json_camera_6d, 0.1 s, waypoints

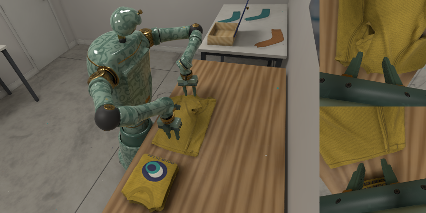R 71 153 1089, 25 76 61, 88 8 -46, 37. L 187 -77 1303, 24 76 60, -90 -6 44, 44. Base. Camera 947, -13 -74 -66
{"right": {"position": [0.071, 0.153, 1.089], "rotation": [0.396, -0.651, 0.648, 0.884, 0.079, -0.461], "gripper": 0.037}, "left": {"position": [0.187, -0.077, 1.303], "rotation": [-0.364, 0.648, -0.669, -0.899, -0.055, 0.435], "gripper": 0.044}, "base": [0.000, 0.000, 0.000]}

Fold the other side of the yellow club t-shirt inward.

{"right": {"position": [0.064, 0.145, 1.086], "rotation": [0.393, -0.649, 0.651, 0.893, 0.103, -0.437], "gripper": 0.037}, "left": {"position": [0.183, -0.085, 1.298], "rotation": [-0.359, 0.652, -0.668, -0.906, -0.073, 0.416], "gripper": 0.044}, "base": [0.001, 0.000, 0.000]}
